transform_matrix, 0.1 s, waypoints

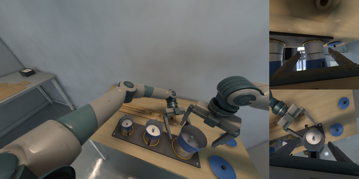R 411 -211 214, 0 0 -100, -51 -86 0, 128. L 456 -186 76, -80 -35 -48, 39 -92 0, 128. Base. Camera 139 21 642, 75 21 -63, 26 -96 0
right matrix: 0.861 -0.509 0.002 0.411 -0.509 -0.861 0.004 -0.211 -0.001 -0.004 -1.000 0.214; gripper: 0.128
left matrix: 0.444 0.394 -0.805 0.456 0.191 -0.919 -0.345 -0.186 -0.876 0.000 -0.483 0.076; gripper: 0.128
base: 0.000 0.000 0.000

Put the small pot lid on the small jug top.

right matrix: 0.965 -0.263 0.000 0.428 -0.263 -0.965 0.004 -0.250 -0.001 -0.004 -1.000 0.231
left matrix: 0.446 0.390 -0.805 0.479 0.188 -0.921 -0.341 -0.176 -0.875 0.001 -0.484 0.113
base: 0.000 0.000 0.001
